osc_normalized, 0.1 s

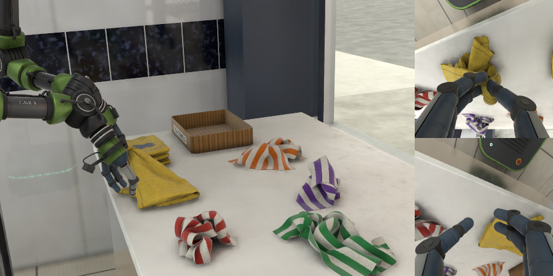R 284 -198 114, 23 21 -95, -51 86 6, 30, tips 0 -24 146, 12 23 147, -12 22 147. L 315 50 129, 34 -20 -92, 44 90 -3, 0, tips 0 7 146, 12 -3 147, -12 -6 148. Base. Camera 137 -1485 644, 27 91 -30, 95 -30 -5

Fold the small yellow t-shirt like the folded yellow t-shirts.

[0.008, 0.075, -0.030, 0.001, 0.006, -0.045, 0.52, 0.000, 0.000, 0.000, 0.000, 0.000, 0.000, 0.000, 0.000, 0.000, 0.006, 0.047, 0.043, 0.002, -0.001, -0.008, 1.00, 0.000, 0.000, 0.000, 0.000, 0.000, 0.000, 0.000, 0.000, 0.000, 0.000, 0.000, 0.000]
